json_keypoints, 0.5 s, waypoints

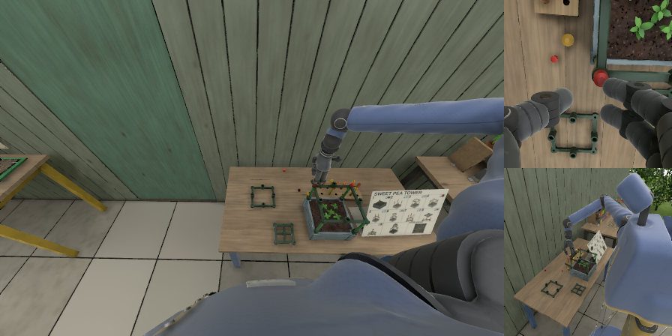R 600 -491 303, 2 0 -100, -96 28 -2, 29, tips 0 -27 177, 15 25 178, -15 25 178. Base. Camera 130 -28 1035, 63 -15 -76, -23 -97 0
{"arm": {"points": [597.3, -490.1, 422.9, 623.6, -497.5, 303.4, 576.4, -483.9, 302.3], "thumb": [0.0, -27.1, 177.3], "index": [15.2, 24.5, 178.5], "middle": [-15.2, 24.5, 178.4]}, "base": [0.0, 0.0, 0.000]}

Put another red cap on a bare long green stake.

{"arm": {"points": [749.6, -483.1, 319.0, 772.2, -499.8, 199.8, 738.4, -464.5, 198.5], "thumb": [0.0, -26.4, 176.6], "index": [15.2, 24.4, 178.3], "middle": [-15.2, 24.6, 178.4]}}
